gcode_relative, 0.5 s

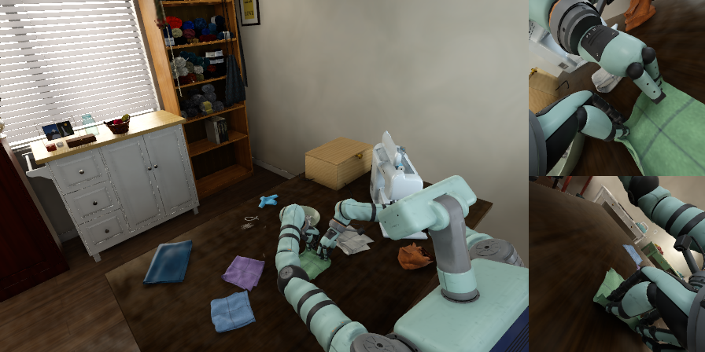R 588 -51 30, 0 14 -99, -1 99 14, 0, tips 11 30 105, 17 41 105, 4 45 105. L 665 -46 29, -1 11 -99, -1 99 11, 0, tips 13 -30 105, 18 -42 106, 4 -41 106. Base. Camera -24 540 845, 76 -44 -47, -54 -84 -8

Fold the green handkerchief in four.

T1 G91 G1 X0.8 Y-7.4 Z-3.4 A0.0 B0.0 C0.0 S0.0
T2 G91 G1 X-0.3 Y-6.9 Z-2.5 A0.0 B0.0 C0.0 S0.5
